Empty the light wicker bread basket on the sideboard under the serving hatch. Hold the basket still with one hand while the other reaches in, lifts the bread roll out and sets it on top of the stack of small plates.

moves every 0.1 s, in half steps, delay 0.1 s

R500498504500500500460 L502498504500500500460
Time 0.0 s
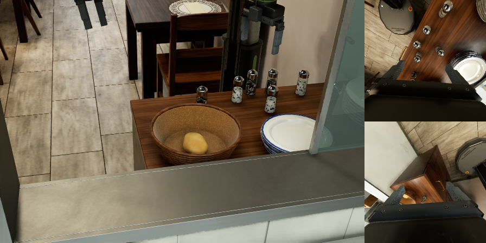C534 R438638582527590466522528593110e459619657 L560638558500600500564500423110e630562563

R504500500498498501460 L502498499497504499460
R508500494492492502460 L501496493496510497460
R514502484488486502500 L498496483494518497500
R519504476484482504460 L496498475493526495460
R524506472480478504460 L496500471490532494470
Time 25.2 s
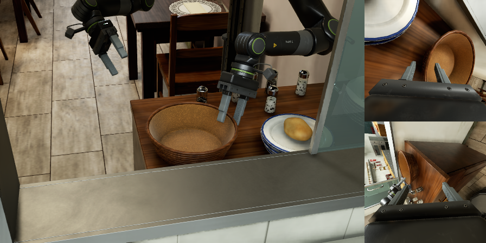C534 R457658559554558439462582543089e465637655 L536673508476585454425453453050e612634572

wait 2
L507482510
L516464514500498500500
R502498504 L524446519
L525434521500500500540
L527426522
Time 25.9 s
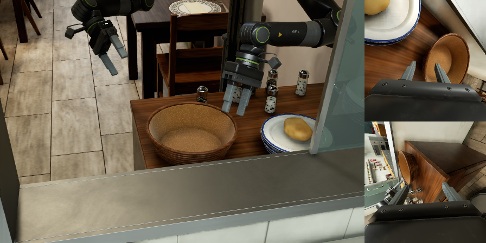C534 R458658559554557439462582543089e465637655 L540665511476585454425453452050e617626569

L525426521
L518440518
L511460512
L505480506
L502492504
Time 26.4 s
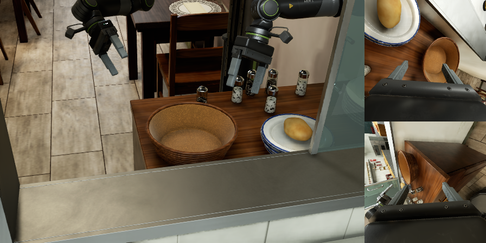C534 R458658559554557439462582543089e465637655 L544650514476586454425454452090e627599563

hold
hold
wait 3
L505496504
hold
hold
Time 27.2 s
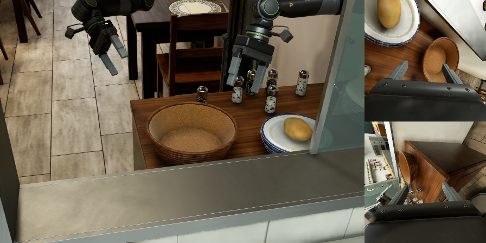C534 R457658559554557439462582543089e465637655 L545650514476586454425454452090e627597563

hold
hold
hold
hold
hold
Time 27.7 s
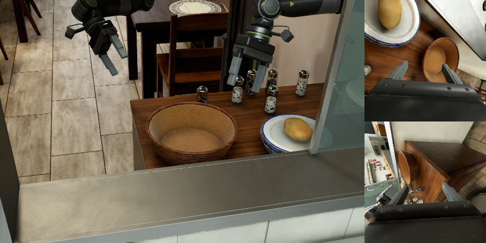C534 R458658559554557439462582543089e465637655 L545650515476586454425454452090e627596563

hold
hold
hold
hold
hold
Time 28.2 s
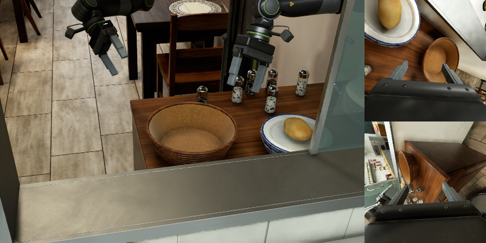C534 R458658559554557439462582543089e465637655 L545650515476586454425454452090e627596563

done
